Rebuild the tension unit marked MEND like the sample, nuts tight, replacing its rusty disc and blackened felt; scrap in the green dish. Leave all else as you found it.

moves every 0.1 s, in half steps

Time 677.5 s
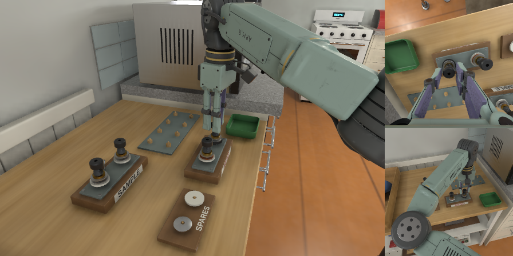C529 R516571387500600500447500415032e557531309

hold
R500502500500492500488
R500502500500478500500
R500502500500442500500e509478500
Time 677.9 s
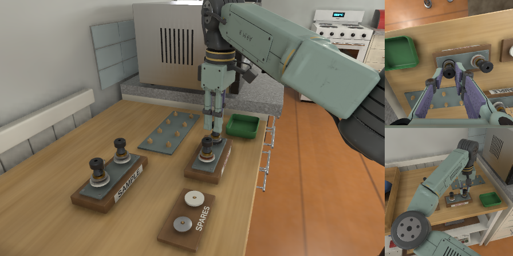C529 R516571387500600500456500410025e557531309

R500500500500408500500
R500500500500388500500
R500500500500384500500
R500500500500384500500
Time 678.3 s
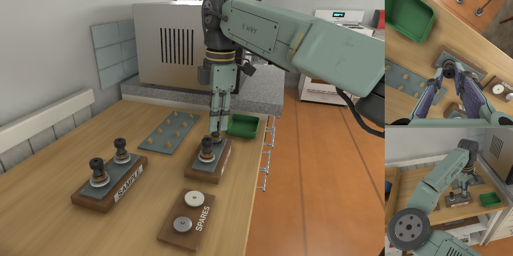C529 R516571387500600500531500405024e560524309

R500500500500382500500e508478502
R500500500500382500500e504490502
R500500500500382500500e502492501
R499500502500382500500e501500498
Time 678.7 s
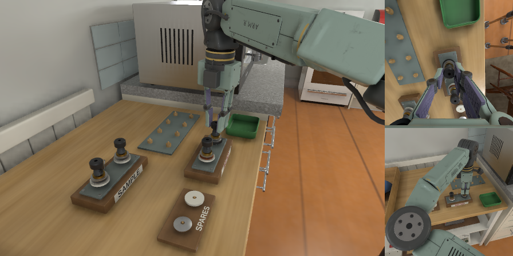C529 R516571387500600500586500449024e561521309

R499500502502382501500
R499500502502382501500e498506499
R499500502502382501500
R499500502500384500500e498504499
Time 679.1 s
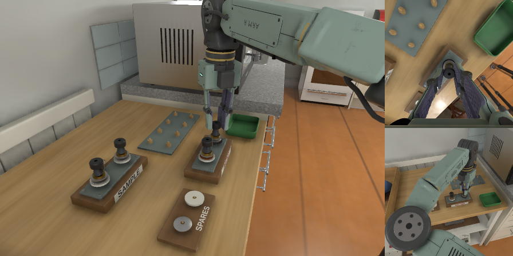C529 R516571387500600500592500539024e561520309

R499500502500384500500e500502500
R499500502502382501500e496510498
R499500502502384501500e499504497
R499500502502382501500e503496499
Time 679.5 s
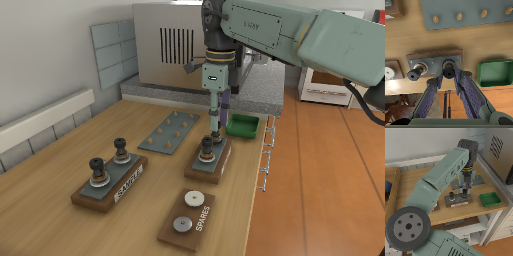C529 R516571387500600500543500590024e561521309

R499500502500384500500e500500500
R499500502500382500500
R499500502500382500500e498504499
R499500502499384502500e500500500
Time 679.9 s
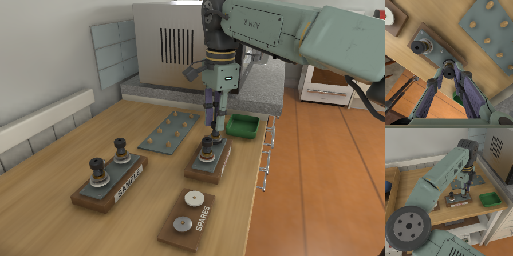C529 R516571387501600500454500589024e561520309

R497500501499382502500e496510500
R497500501499382502500e500500500
R497500501500382500500e504490502
R499498502500384500500e502494501
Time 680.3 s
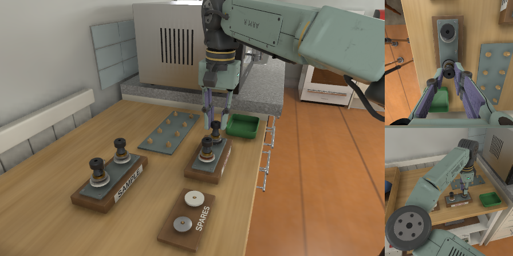C529 R516571387500600500404500526024e561520309

R500496500500388500500
R500496500500428500500
R498494499500470500500
hold
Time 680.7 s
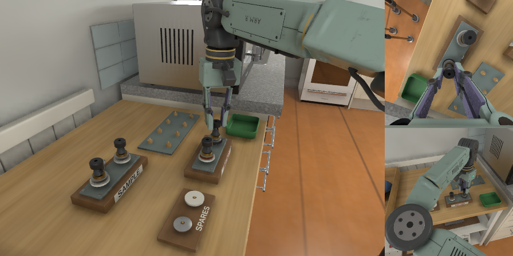C529 R516570387500600500401500484024e562518310

R500498500
hold
hold
R500498500
R497494501500502500500
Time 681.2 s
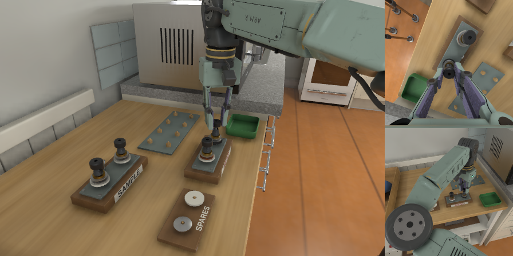C529 R516570387500600500401500484024e562518310

R491484513500514500500
R484480528500526500500
R474484547500534500500
R463490560499536502500
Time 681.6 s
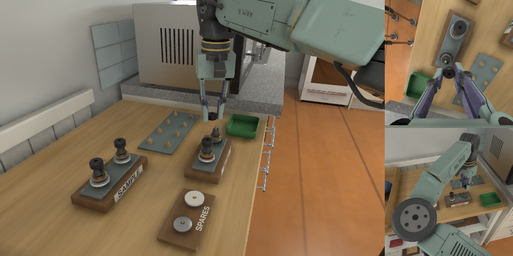C529 R513567392501600500400501499024e559518315

R458498571499536502500
R456506574500534500500e459520578
R456514574502534501500e462528577
R455520572501534503500
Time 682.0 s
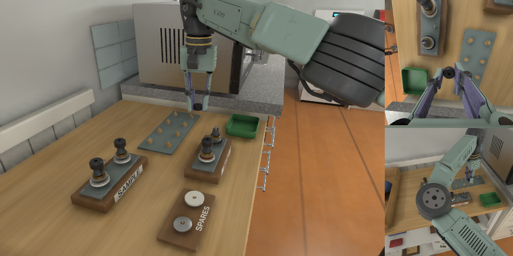C529 R505567405501600499402501521024e550521331

R458526566501536503500
R463530560501536503500
R474534543502536501500
R485530526502532501500
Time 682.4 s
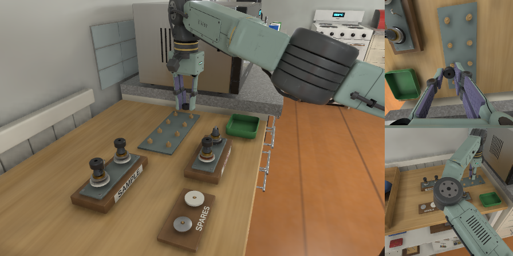C529 R497572418500600500411501545024e546527344

R492518512500520500500
R496508503499508502500
hold
hold
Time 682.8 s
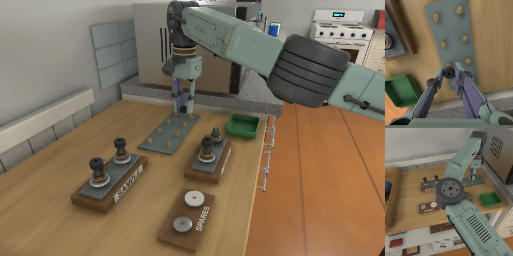C529 R496576420500600500417500556024e545528346

R501516503
R500534504
R500546504
R501542503
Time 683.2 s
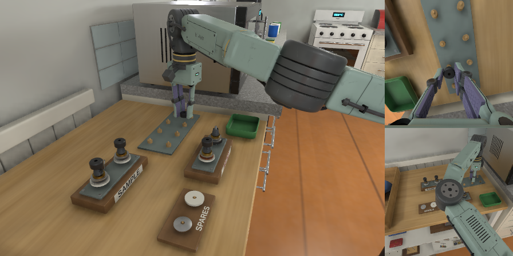C529 R496581421500600499417500556024e544531345

R500530500
R498516499
R500508500
R500508500
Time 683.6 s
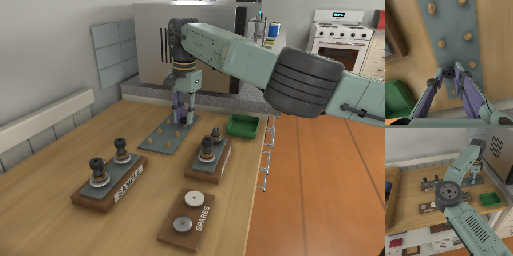C529 R496586421500600500417500556024e544533345

R500508500
hold
hold
R500500500500500500510
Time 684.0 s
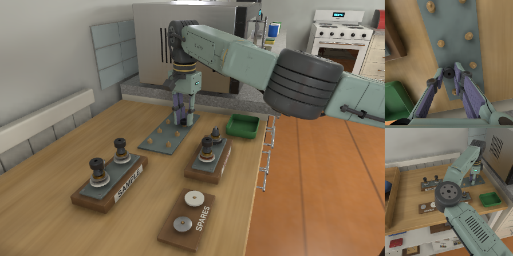C529 R496587421500600500417500556024e544533345

hold
hold
hold
R500494500
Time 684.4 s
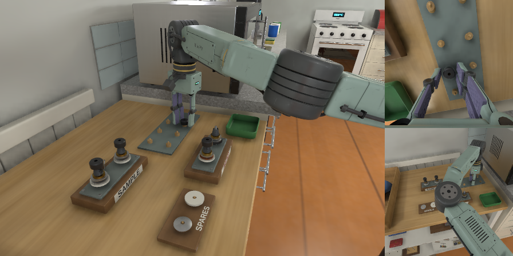C529 R496587421500600500417500556034e544533345

R500470500
R501444498500500500505
R510430485
R520436465
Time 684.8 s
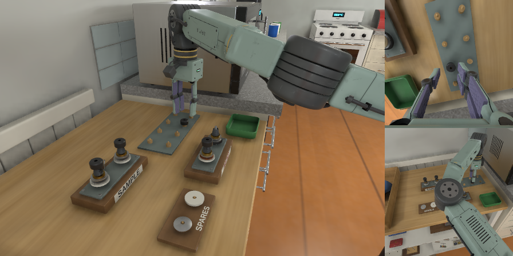C529 R497576419500600500417500556039e545529345

R533446443
R544454426
R549464415
R552474410e534492405
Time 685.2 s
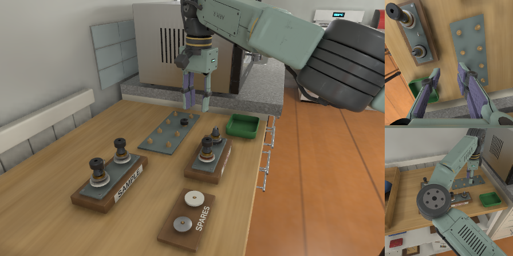C529 R506567404499600500417499556039e550522330

R552486410e539498405
R551496416
R539508435
R525518459
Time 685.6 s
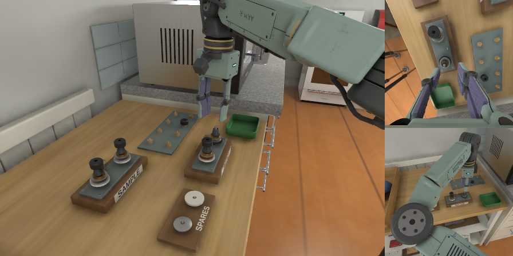C529 R515566389499600500417499556039e558522312

R513516479
hold
hold
hold
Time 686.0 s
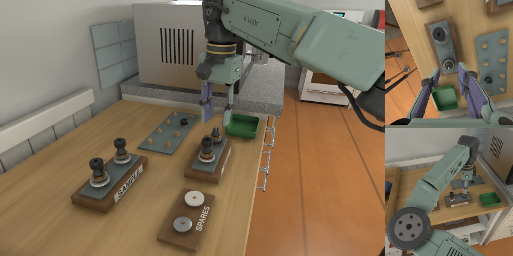C529 R516568387500600500417500556039e560523310

R500522500
R500544500501500498500
R500554500
R498548499
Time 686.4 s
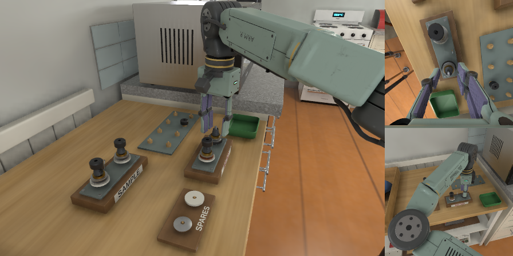C529 R516576387501600500417501556039e559526309

R500532500
R500516500
hold
hold
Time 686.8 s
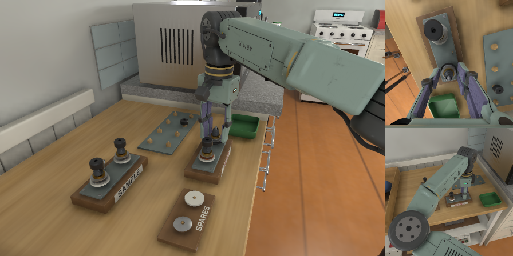C529 R516579387501600500417500556039e559528308

R500498500500500500485
hold
R500500500
hold
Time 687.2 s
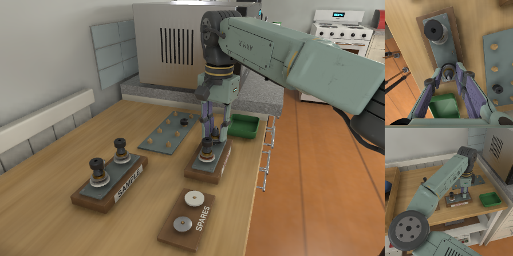C529 R516579387501600500417500556031e559528308

hold
hold
hold
hold
R500488500
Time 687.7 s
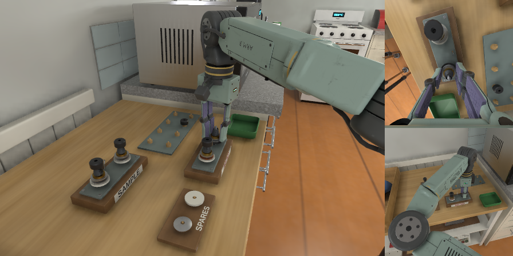C529 R516579387501600500417501556030e559528308

R500472500
R500454500
R500444500
R499440502
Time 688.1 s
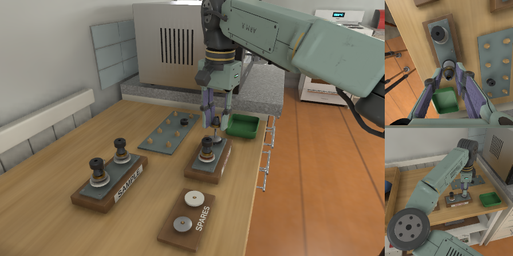C529 R516569387501600500417500556030e559524309

R499446502
R488458510
R473474518
R452492534e471504548
